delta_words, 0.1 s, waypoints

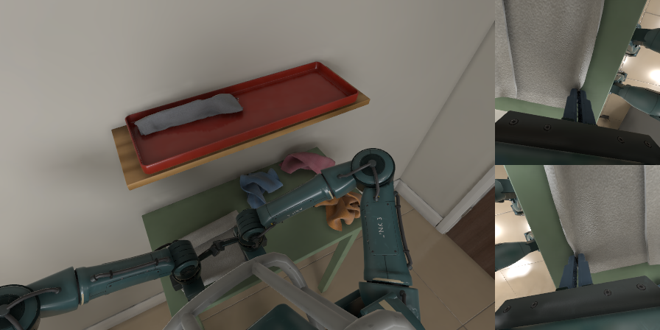R -3 820 361, -2 100 3, -45 -3 89, 5. L -155 820 279, -1 100 3, 44 3 -90, 4. Base. Camera 836, -1 75 67, 100 1 0

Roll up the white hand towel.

R right 1 down 1 tipaway 0 close 3 L down 2 tipaway 0 close 3 B500500500
